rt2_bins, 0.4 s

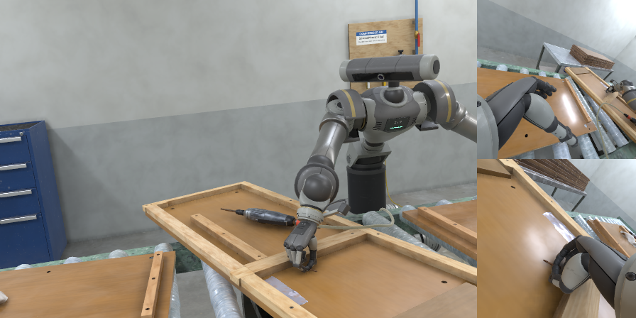R 862 -547 795, 11 7 -99, 54 -84 0, 0, tips 14 33 90, 16 44 91, 5 37 57, -8 34 52, -18 33 46. L 612 156 996, -7 -88 -46, -99 1 13, 81, tips 13 10 103, 18 -89 104, 3 -89 105, -11 -90 102, -24 -88 86. Camera 1829 -849 1304, -96 16 -22, 18 98 -9

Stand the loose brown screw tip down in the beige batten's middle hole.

0 128 128 141 128 128 128 255 128 128 128 128 128 128 128 129 127 128 129 127 128 129 127 128 128 128 128 128 128 0 128 128 128 128 128 128 128 128 128 128 128 128 128 128 128
